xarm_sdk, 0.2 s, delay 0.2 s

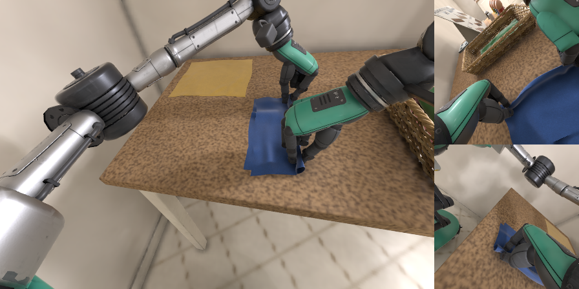R 471 0 817, -1 3 -100, -15 99 3, 0, tips 15 39 125, 16 53 126, 7 45 63, -10 42 57, -22 42 51. L 657 31 818, -2 10 -100, -15 98 10, 0, tips 14 -38 126, 17 -51 125, 6 -44 65, -10 -41 58, -21 -41 53. Base. Head 22 28. Camera 243 34 1095, 59 33 -74, 35 -93 -14
right.set_servo_cartesian([470.6, -0.4, 816.6, 178.2, -0.3, -171.5])
right.set_gripper_position(0)
right.move_thumb(15.0, 39.4, 125.2)
right.move_index(16.3, 53.5, 126.2)
right.move_middle(6.6, 44.8, 62.9)
right.move_ring(-10.3, 42.0, 56.6)
right.move_little(-21.8, 41.6, 51.1)
left.set_servo_cartesian([656.9, 30.6, 817.7, 174.3, 0.0, -171.3])
left.set_gripper_position(0)
left.move_thumb(14.2, -37.9, 125.7)
left.move_index(16.7, -50.7, 125.4)
left.move_middle(6.1, -43.9, 64.9)
left.move_ring(-9.6, -41.0, 57.7)
left.move_little(-21.5, -40.6, 52.6)
base.move(0.0, 0.0, 0.0)
head.move(22.1, 28.0)

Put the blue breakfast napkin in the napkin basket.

right.set_servo_cartesian([470.0, -0.8, 818.1, 178.2, -0.3, -171.5])
right.move_thumb(16.0, 52.0, 121.2)
right.move_index(18.4, 40.7, 122.4)
right.move_middle(6.6, 44.3, 63.2)
right.move_ring(-10.6, 42.3, 56.5)
right.move_little(-21.4, 41.6, 50.9)
left.set_servo_cartesian([657.3, 30.6, 819.3, 174.3, 0.0, -171.3])
left.move_thumb(15.7, -53.7, 120.5)
left.move_index(17.9, -39.7, 121.1)
left.move_middle(6.1, -44.9, 62.5)
left.move_ring(-10.0, -42.3, 55.9)
left.move_little(-21.7, -42.0, 50.8)
head.move(22.0, 28.0)
